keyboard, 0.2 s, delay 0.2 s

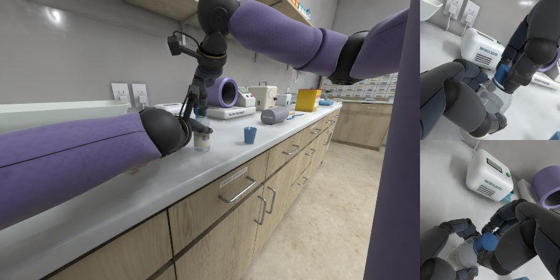R -26 52 391, 1 100 -1, -24 1 97, 22, tips 14 21 105, 26 59 106, 7 59 106. L -23 105 388, 67 35 65, 70 1 -72, 38, tips 17 -15 106, 26 -69 106, 7 -69 106. Camera 172, 0 34 94, 100 0 0

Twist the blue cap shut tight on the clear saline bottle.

R> s1 q2 x15 L> x15
